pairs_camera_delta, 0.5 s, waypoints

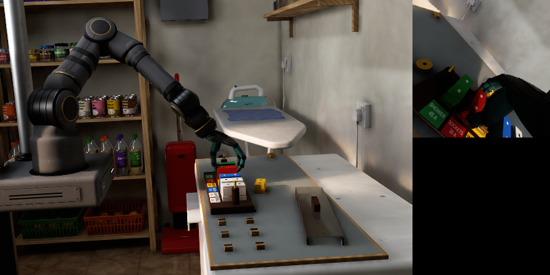R 58 84 1356, 5 98 18, 100 -6 4, 50, tips 13 8 105, 20 71 105, 6 71 105. Base. Camera 399, -4 -98 -18

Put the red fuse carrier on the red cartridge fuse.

position x=+1 y=-15 z=-3 rotation rx=-0.1 ry=+0.2 rz=+0.1 grip=+5 thumb thumb_x=+0 thumb_y=-3 thumb_z=+0 index index_x=+0 index_y=+3 index_z=+0 middle middle_x=+0 middle_y=+3 middle_z=+0 | base forward=+0 left=-1 turn_left=+0.0
